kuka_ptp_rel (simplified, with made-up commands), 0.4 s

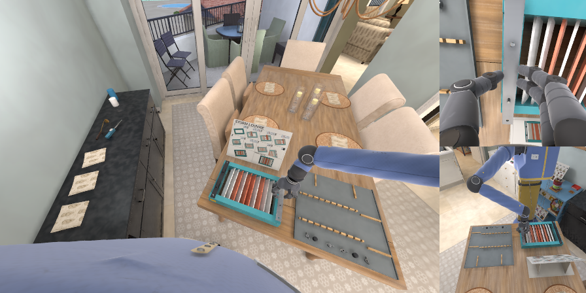R joints 79 39 -115 110 -62 -18 69, 599 -190 107, -3 0 -100, 0 100 0, 26, tips 0 -30 176, 15 19 178, -15 18 178. Torso joints 928. Base. Camera 131 22 975, 61 23 -76, 35 -94 0

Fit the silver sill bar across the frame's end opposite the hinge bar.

PTP_REL {A1 -0.44, A2 -0.36, A3 0.00, A4 -0.42, A5 0.20, A6 -0.24, A7 -0.06}
GRIP(11.0)
SET_base({forward 0.0, left 0.1, turn_left 0.05})
